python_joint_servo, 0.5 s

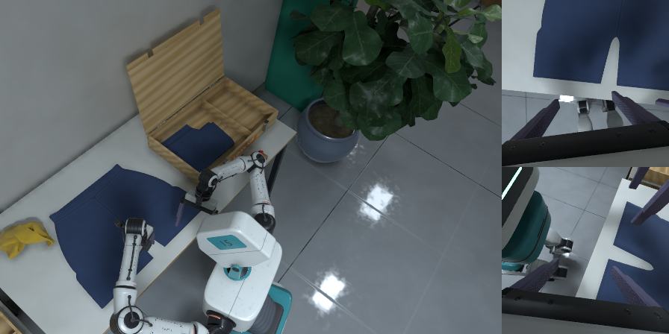R joints 89 64 -59 128 -60 86 -20, 321 -138 940, -1 50 -87, 100 1 -1, 128. L joints 120 21 -94 88 118 -98 68, 437 66 970, 0 0 -100, 0 -100 0, 128. Torso joints 206. Base. Camera -8 551 2528, 12 -57 -82, -91 -39 13
right.servo_j([1.552, 1.114, -1.027, 2.231, -1.040, 1.498, -0.355])
right.gripper.move(0.128)
left.servo_j([2.102, 0.365, -1.648, 1.530, 2.065, -1.703, 1.180])
left.gripper.move(0.128)
torso.move(0.206)
base.move(0.000, 0.000, 0.000)

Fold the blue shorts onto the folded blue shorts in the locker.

right.servo_j([1.548, 1.119, -1.027, 2.231, -1.041, 1.496, -0.361])
left.servo_j([2.099, 0.357, -1.649, 1.520, 2.063, -1.704, 1.177])
base.move(0.035, 0.001, -0.023)
